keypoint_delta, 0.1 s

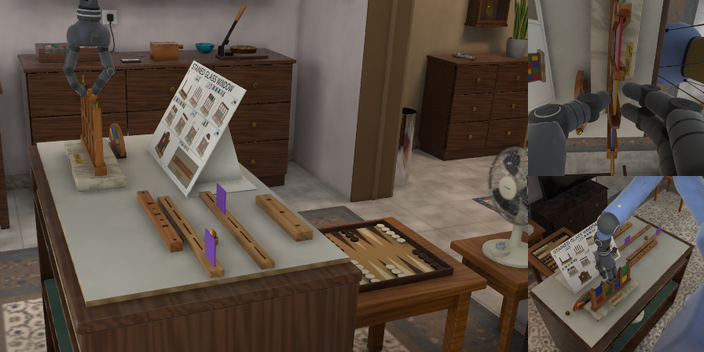R -456 378 1711, -5 100 -2, -93 -6 -37, 13, tips 0 -19 177, 15 17 178, -15 17 178. Base. Camera 610, 1 34 94, 100 -4 0

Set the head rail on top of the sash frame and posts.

R508463495510501504490500496t500492500i500508500m500507500 B500500500
